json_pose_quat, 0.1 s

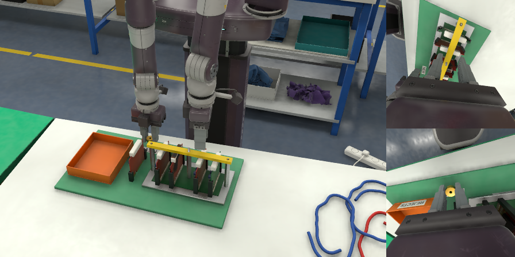R 318 -94 797, -1 0 -100, 0 100 0, 24. L 433 105 933, 0 1 -100, 99 16 0, 38. Base. Camera 1293 347 1678, -75 -23 -62, -30 96 0
{"right": {"position": [0.318, -0.094, 0.797], "rotation": [0.005, 0.001, -1.000, 0.002], "gripper": 0.024}, "left": {"position": [0.433, 0.105, 0.933], "rotation": [0.005, -0.647, -0.763, -0.003], "gripper": 0.038}, "base": [0.000, 0.000, 0.000]}

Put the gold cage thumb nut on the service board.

{"right": {"position": [0.318, -0.095, 0.784], "rotation": [0.003, 0.001, -1.000, 0.004], "gripper": 0.014}, "left": {"position": [0.431, 0.076, 0.927], "rotation": [0.004, -0.702, -0.713, 0.003]}}
